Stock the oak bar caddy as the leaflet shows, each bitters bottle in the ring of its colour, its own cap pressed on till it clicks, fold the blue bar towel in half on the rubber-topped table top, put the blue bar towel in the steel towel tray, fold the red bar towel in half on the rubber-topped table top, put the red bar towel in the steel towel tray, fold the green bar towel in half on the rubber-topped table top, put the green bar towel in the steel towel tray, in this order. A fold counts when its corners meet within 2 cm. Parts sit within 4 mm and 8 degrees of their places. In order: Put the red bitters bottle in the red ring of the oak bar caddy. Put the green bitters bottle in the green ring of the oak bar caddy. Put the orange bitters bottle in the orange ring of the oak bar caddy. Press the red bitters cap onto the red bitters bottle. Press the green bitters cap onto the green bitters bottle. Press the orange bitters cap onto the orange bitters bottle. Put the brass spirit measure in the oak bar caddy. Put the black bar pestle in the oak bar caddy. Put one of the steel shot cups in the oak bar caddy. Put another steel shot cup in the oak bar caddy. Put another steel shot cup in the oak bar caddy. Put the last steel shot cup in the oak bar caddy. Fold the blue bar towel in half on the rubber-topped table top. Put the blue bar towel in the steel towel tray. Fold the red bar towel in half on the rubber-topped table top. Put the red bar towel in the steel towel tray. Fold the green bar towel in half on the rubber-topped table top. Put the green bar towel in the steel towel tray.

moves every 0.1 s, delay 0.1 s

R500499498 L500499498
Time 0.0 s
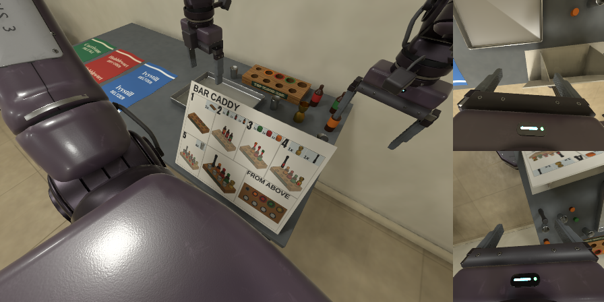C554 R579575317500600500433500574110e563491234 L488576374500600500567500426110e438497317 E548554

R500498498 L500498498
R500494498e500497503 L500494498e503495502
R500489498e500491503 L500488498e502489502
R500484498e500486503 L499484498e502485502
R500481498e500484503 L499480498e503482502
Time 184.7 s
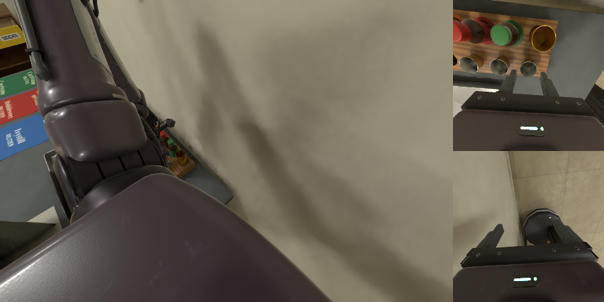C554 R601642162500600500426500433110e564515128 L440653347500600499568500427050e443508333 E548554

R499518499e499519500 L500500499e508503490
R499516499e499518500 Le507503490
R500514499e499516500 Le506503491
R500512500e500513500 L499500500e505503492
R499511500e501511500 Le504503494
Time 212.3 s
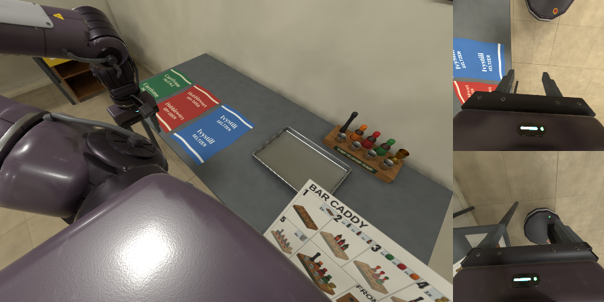C554 R601641162500600500426500433110e564516127 L442608342500600500427500432059e410505282 E548554

B507543500
B508547500
B508551500
B509555501
B509559501
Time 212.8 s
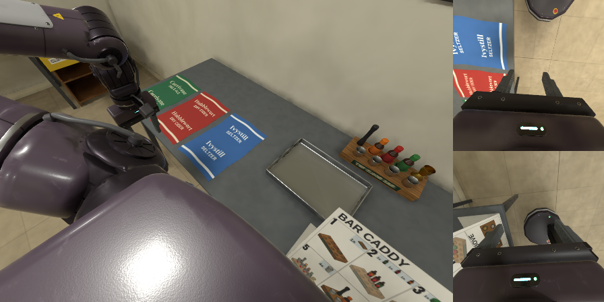C554 R601641162500600500426500433110e565516126 L442608342499600500427500432059e411505281 E548554

B510561500
B510563500
B510564500
B510565500
B511565500
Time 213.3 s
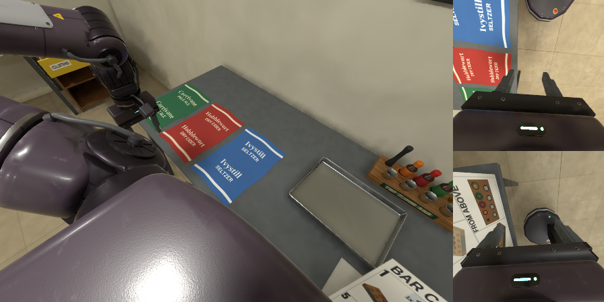C554 R601641162500600500426500433110e566516125 L443608341500600500427500432059e411505280 E548554

B511564501
B510563501
B509560500
B509558500
B509555500
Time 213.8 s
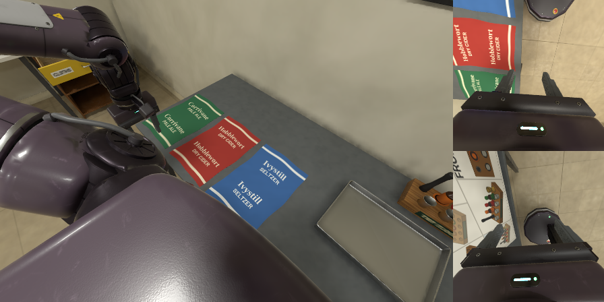C554 R601641162500600500426500433110e566516125 L443608341500600500427500432059e411505279 E548554

B509551500
B508547500
B507543501
B506537501
B505531500
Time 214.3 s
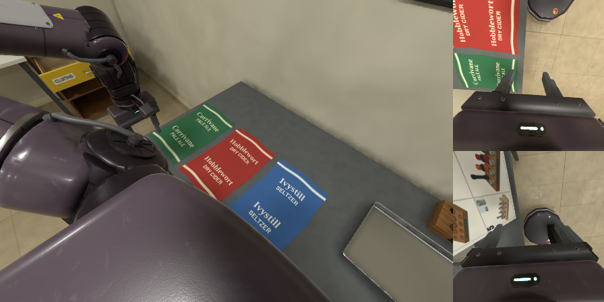C554 R601641162500600500426500433110e565516126 L443608341500600500427500432059e411505280 E548554

B504526500
B503520500
B502514500
B501507500
B504503500
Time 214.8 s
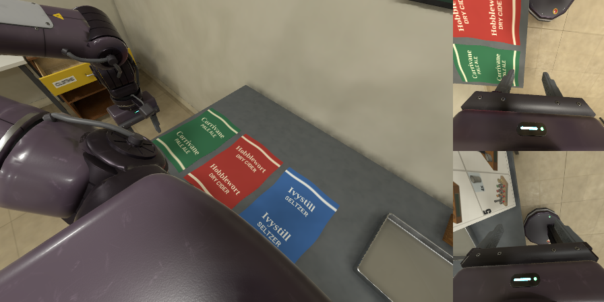C554 R601641161500600500426500433110e565516127 L443608341500600500427500432059e410505282 E548554

B514505500
B528511500
B539516500
B544518500
B542517501
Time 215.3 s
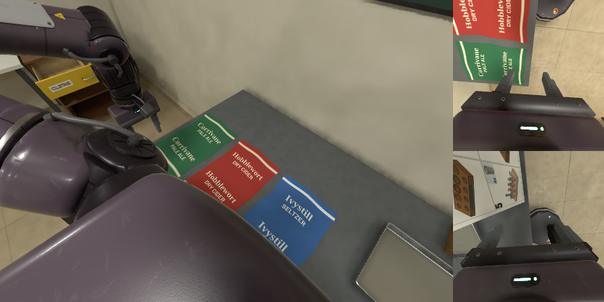C554 R602641163500600500426500433110e564517128 L443607343500600501427500432059e409505283 E548554

B533513501
B518507500
hold
hold
hold
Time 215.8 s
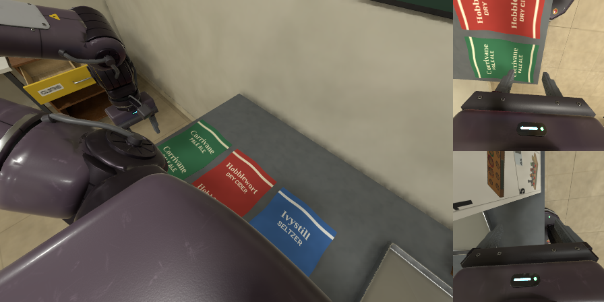C554 R600641160500600499426500433110e562516127 L442608340500600500427500432059e409505280 E548554

hold
hold
hold
hold
hold
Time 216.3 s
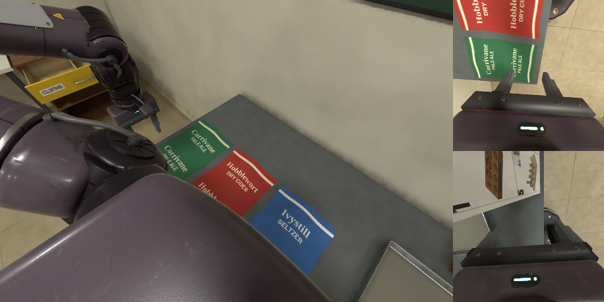C554 R601641162500600500426500433110e564516127 L443608341500600500427500432059e409505282 E548554

hold
hold
E493501
E472505
E440510
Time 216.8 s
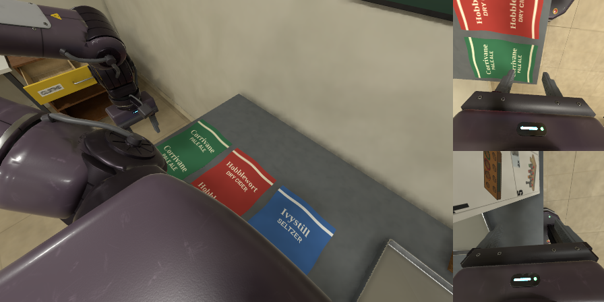C554 R602641163500600500427500432110e566516129 L441608340500600500428500431059e409505281 E547554

E407516
E383520
E374522
E381520
E405516
